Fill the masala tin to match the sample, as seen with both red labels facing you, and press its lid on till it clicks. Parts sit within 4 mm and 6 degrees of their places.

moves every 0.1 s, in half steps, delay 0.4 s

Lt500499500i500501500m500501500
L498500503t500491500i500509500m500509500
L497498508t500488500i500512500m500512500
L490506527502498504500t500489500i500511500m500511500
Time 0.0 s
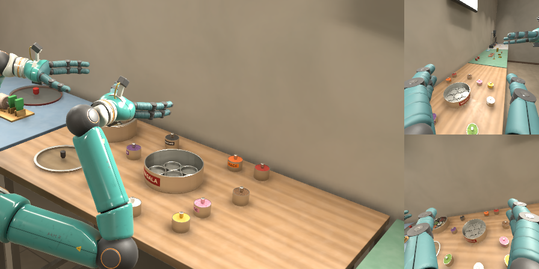C525 R473632588548506587585523452126t500425646i512574647m488574647e466692505 L419643645598508483482511402126t500575645i512426647m488426647e324685701

L478518553505494508500t500491500i500511500m500511500
L471530572506492513500t500493500i500511500m500511500
L468536579506490516500t500494500i500511500m500511500
L467538581509488515500t500494500i500511500m500511500
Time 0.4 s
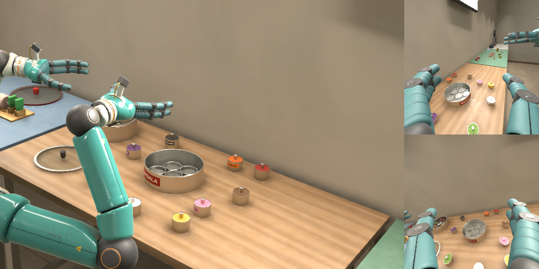C525 R473632588548506587585523452126t500425646i512574647m488574647e466692505 L418644648598509483482511402110t500564646i512437647m488437647e321685701

L468540579511488516500t500494500i500511500m500511500
L470542580510488518500t500493500i500511500m500511500e450518489
L469540582508488517500t500492500i500511500m500511500
L469540582508488517500t500491500i500512500m500512500
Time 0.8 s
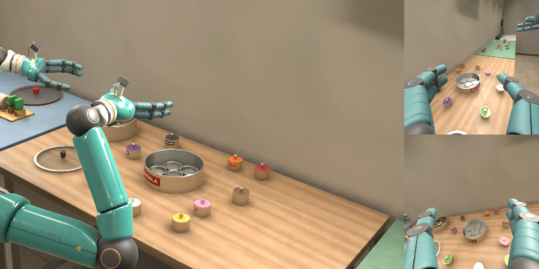C525 R473632588548506587585523452126t500425646i512574647m488574647e466692505 L412651663598518490487514402092t500557646i512448647m488448647e307685701

L469540582508488517500t500491500i500512500m500512500
L470540580508490517500t500491500i500512500m500512500
L469540582510488518500t500491500i500513500m500513500
L469540582510488518500t500489500i500513500m500513500
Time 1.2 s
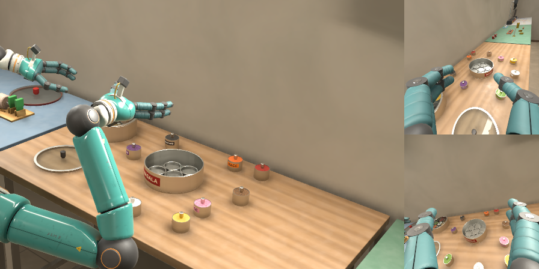C525 R473632588548506587585523452126t500425646i512574647m488574647e466692505 L404660681595531500493520402071t500549646i512461647m488461647e295689698

L469538582508488517500t500488500i500506500m500506500
L469536582508488517500t500487500i500506500m500506500
L468536584511488516500t500487499
L469536582509488515500t500496499i500505499m500505499
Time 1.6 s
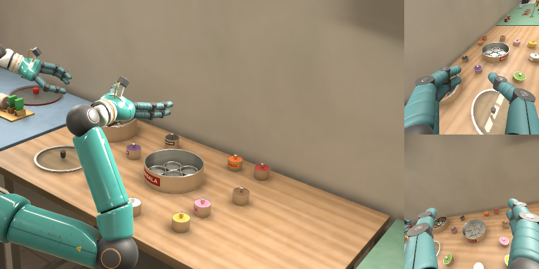C525 R473632588548506587585523452126t500425646i512574647m488574647e466692505 L397669699590543510498526403046t500538646i512475647m488475647e288692696

L468536584508488517500t500489496i500510497m500510497
L466534585510488518500t500498499i500502499m500502499
L466532585510488518500t500491498i500505498m500505498
L469532585508488517500t500500502i500496501m500496501
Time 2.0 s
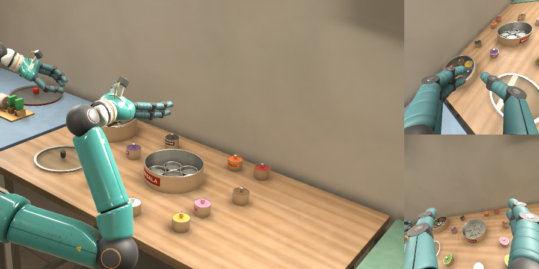C525 R473632588548506587585523452126t500425646i512574647m488574647e466692505 L389679720581554521503533406023t500523646i512482647m488482647e283692694

L468530587509488515500t500499500i500501500m500501500e505490503
L468524584509488515500t500502502i500496502m500496502
L469522578507490514500i500497501m500497501
L477514559506494509500
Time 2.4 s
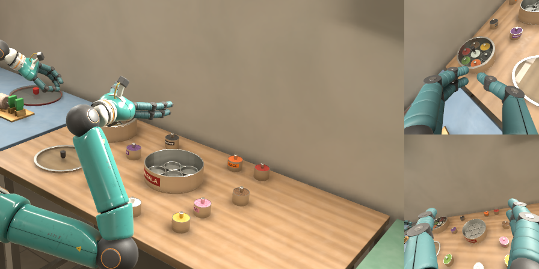C525 R473632588548506587585523452126t500425646i512574647m488574647e466692505 L381687739571563531506539408012t500516644i512487645m488487645e282689693

L488506533504496505500
L496502514
hold
hold
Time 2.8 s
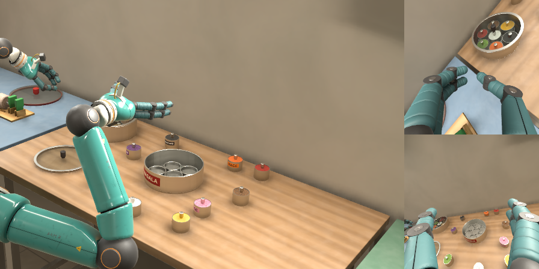C525 R473632588548506587585522452126t500425646i512574647m488574647e466692505 L374692756563567539507545411017t500518646i512484647m488484647e283686694

hold
B501499500
B503496499
B505492498
B508487497
B510483497
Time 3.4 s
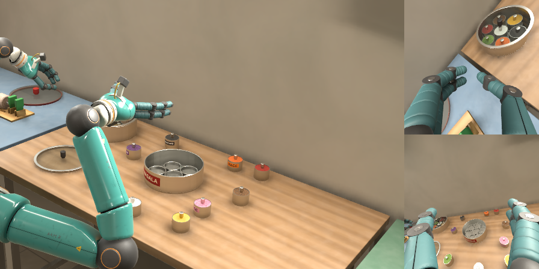C525 R473632588548506587585523452126t500425646i512574647m488574647e466692505 L374692757562568540508546411018t500518646i512483647m488483647e284685695

B512479496
B515476495
L500500500 B517473495
B518470494
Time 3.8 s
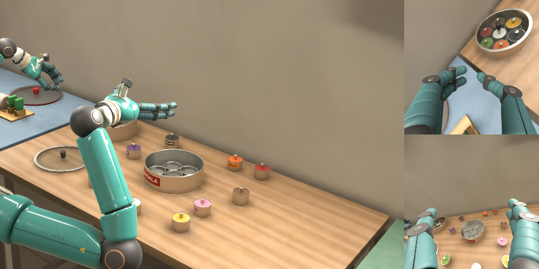C525 R477632586549506587584522451126t500425646i512574647m488574647e469692503 L378692756562568540507546411018t500518646i512483647m488483647e288685694

B519468494
B521466493
B522464493
B523463492
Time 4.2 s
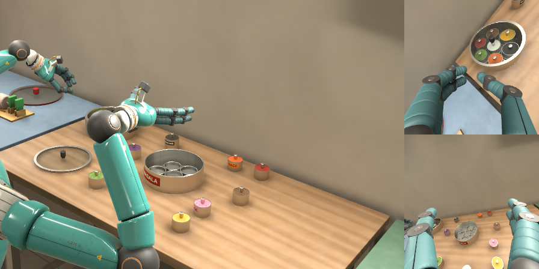C525 R488632580550506586584522450126t500425646i512574647m488574647e480692497 L392692751562568539506546411018t500518646i512483647m488483647e301686690

B523462492
B523462493
B522463493
B522464493
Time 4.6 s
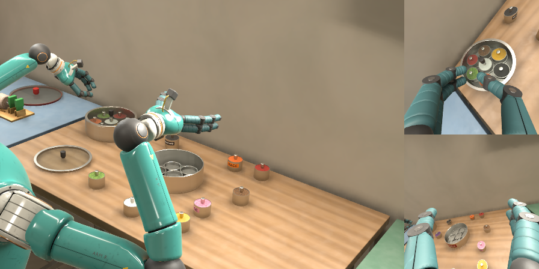C525 R505632571552506585583522448126t500425646i512574647m488574647e495692488 L412692743563568538504546411018t500518646i512483647m488483647e320686684

B521465493
B520467493
B519469494
B517472494
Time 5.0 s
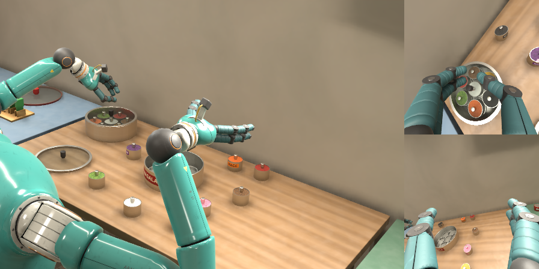C525 R524632559554507584581523446126t500425646i512574647m488574647e511692477 L435692734564568536502546411018t500518646i512483647m488483647e341686677

B515475495
B513478496
B511482497
B509486497
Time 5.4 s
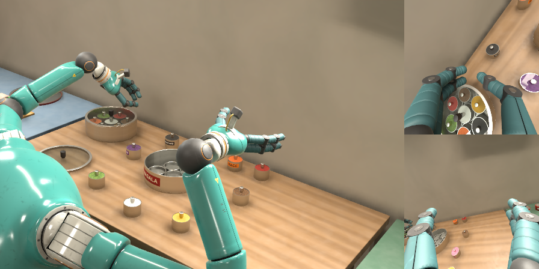C525 R540632549555506583580523445126t500425646i512574647m488574647e526692467 L455692726565568535500546411018t500518646i512483647m488483647e360686671

B507490498
B504494499
hold
hold
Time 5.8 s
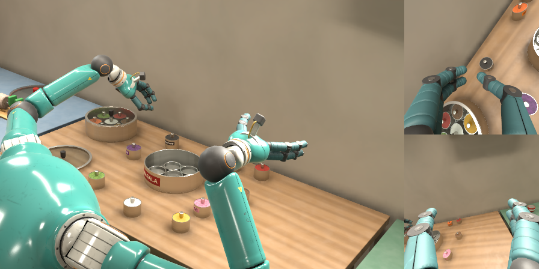C525 R551632542557506582579523444126t500425646i512574647m488574647e535692460 L468692720565568534499546411018t500518646i512483647m488483647e372686666

hold
hold
hold
hold
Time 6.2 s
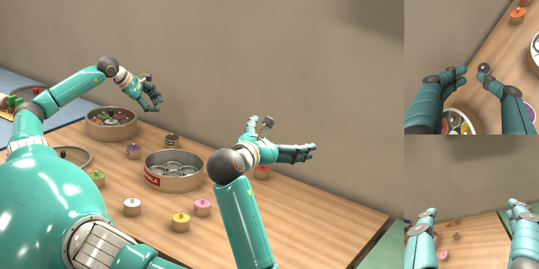C525 R554632540557506582579523443126t500425646i512574647m488574647e538692458 L472692718565568534499546411018t500518646i512483647m488483647e376686665

hold
L504500500
L513504501
L534518506499500502500
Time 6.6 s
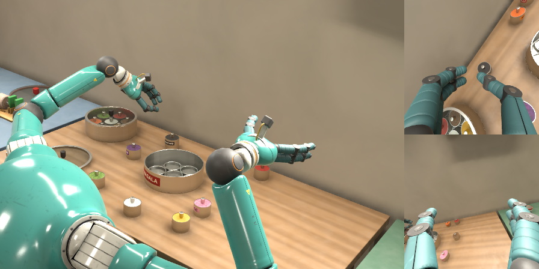C525 R554632540557506582579523443126t500425646i512574647m488574647e538692458 L472692718565568534499546411018t500518646i512483647m488483647e376686665

L553536506499498502500
L559552507498498503500
L557562508500498504500
L542556505
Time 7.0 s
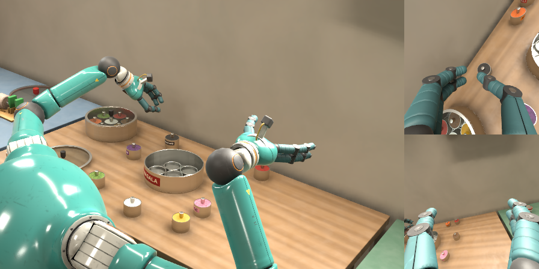C525 R554632540557506582579523443126t500425646i512574647m488574647e538692458 L474693719565568534499545411018t500518646i512483647m488483647e377685665

L522544502
L507526500
L501512498
L500504500
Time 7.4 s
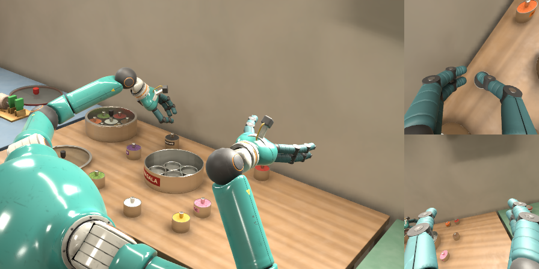C525 R554632540557507582579523443126t500425646i512574647m488574647e538692458 L486705720563570534499545410018t500518646i512483647m488483647e387688667

hold
L500502500
hold
L500500500
